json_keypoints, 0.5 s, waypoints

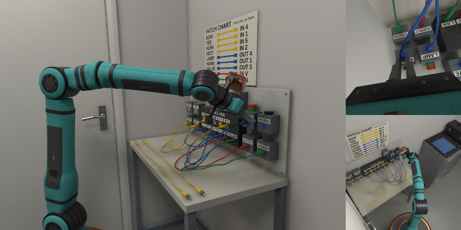R 697 -417 226, 80 -7 -59, 8 100 0, 13. Camera 63 -1054 406, 45 88 -18, 89 -46 -3
{"arm": {"points": [600.6, -408.8, 296.7, 695.7, -433.4, 225.9, 698.5, -400.9, 225.9]}}

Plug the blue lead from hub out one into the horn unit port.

{"arm": {"points": [632.4, -411.2, 268.6, 728.1, -429.8, 197.9, 729.9, -409.9, 197.9]}}
